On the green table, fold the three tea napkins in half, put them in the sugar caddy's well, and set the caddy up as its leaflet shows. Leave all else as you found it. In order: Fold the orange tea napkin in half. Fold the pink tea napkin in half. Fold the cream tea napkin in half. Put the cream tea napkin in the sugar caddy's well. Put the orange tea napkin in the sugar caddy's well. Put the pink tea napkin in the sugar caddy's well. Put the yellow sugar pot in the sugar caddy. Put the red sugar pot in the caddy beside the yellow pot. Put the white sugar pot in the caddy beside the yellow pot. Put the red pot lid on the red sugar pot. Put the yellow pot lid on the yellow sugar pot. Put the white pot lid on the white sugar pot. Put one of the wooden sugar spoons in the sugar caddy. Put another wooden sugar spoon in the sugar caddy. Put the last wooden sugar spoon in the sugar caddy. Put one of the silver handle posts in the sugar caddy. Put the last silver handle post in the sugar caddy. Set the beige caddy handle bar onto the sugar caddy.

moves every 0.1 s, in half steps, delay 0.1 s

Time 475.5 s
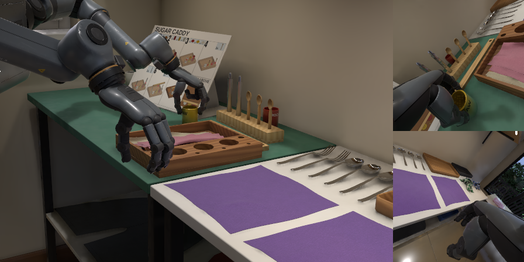C516 R480574472502600499589498454055t516511624i527582625m506583625r484583621e376502447 L497600650500600500401500490046t517486624i526423625m506425625r487460567e401521697

Lt501482498i499509499m500507498r500500497
Lt501477496i499511498m500509497r500500497
Lt501479496r500500497
Lt502478496i499512498m500512497r500500497
Lr500500497
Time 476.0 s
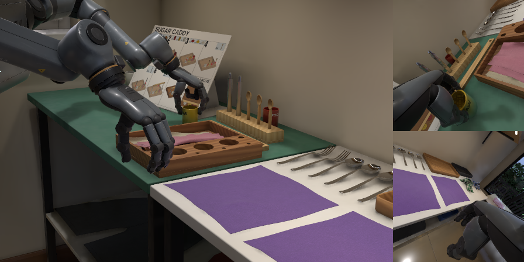C516 R480574472502600499589498454055t516511624i527582625m506583625r484583621e376502447 L497600650500600500401500490042t516483624i526424625m506425625r487460564e401521697

Lr500500497
hold
Lm500511497r500499497
L500498500
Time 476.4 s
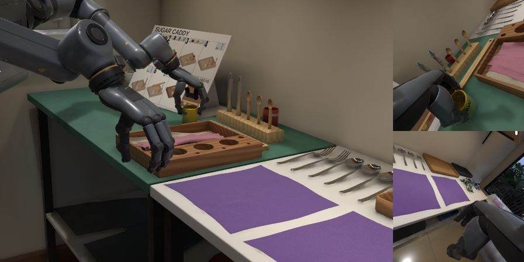C516 R480574472502600499589498454055t516511624i527582625m506583625r484583621e376502447 L497600650500600500401500490042t516483624i526425625m506426625r487460560e401521697

L500488498
L498474498t503478495r500499498
L499450494
L500432490
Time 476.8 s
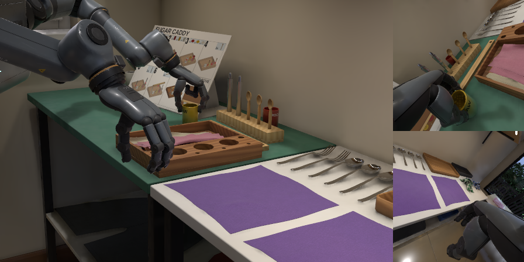C516 R480574473502600499589498454055t516511624i527582625m506583625r484583621e376502447 L497597650500600500400500490042t516483624i526425625m506426625r487459557e401520697

L502434476
L505448462500500502500
L507470438500502502500
L508490424e547530488
